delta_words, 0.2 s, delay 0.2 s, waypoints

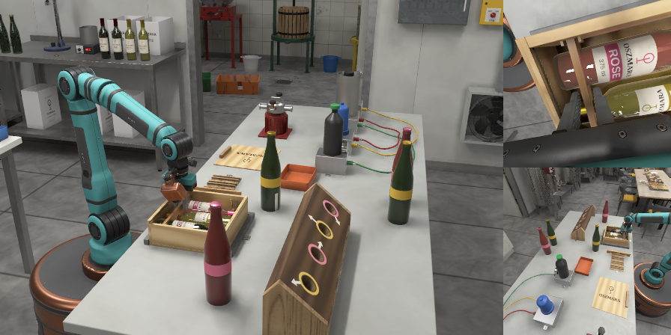R -252 865 1651, 0 100 0, 97 0 -26, 21. Base. Camera 938, 0 40 92, 100 0 0

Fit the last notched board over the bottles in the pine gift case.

R right 1 up 29 away 1 ccw 1 B500500500
